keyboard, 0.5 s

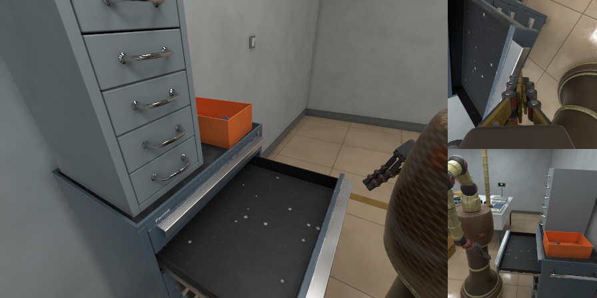R 475 499 593, -65 76 8, 76 65 -2, 0. Camera 606, -3 49 87, 100 6 0

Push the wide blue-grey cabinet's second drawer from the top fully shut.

> a2 f25 w2 k2 e4 j1
